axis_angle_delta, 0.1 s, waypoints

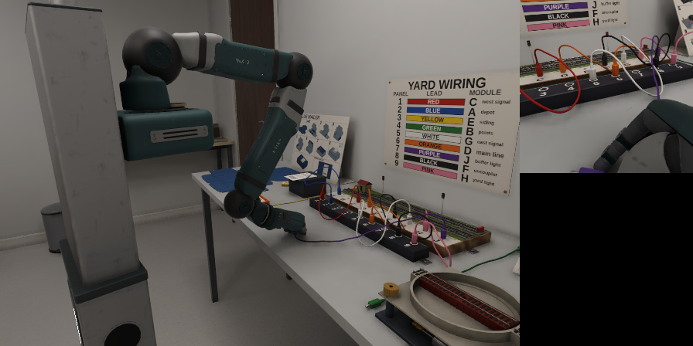R 420 -8 13, 54 45 -71, 64 -77 1, 1, tips 16 35 124, 16 59 126, 7 44 73. Base. Camera -174 -684 417, 56 79 -24, 81 -59 -4

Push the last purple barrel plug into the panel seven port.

position: 0.0 -0.1 -0.2; rotation: 0.55 -0.73 -0.41 8.0; gripper: 0.0; thumb: 0.0 0.2 0.0; index: 0.0 -0.3 -0.1; middle: 0.0 0.0 0.0
base: 0.0 0.0 -0.1
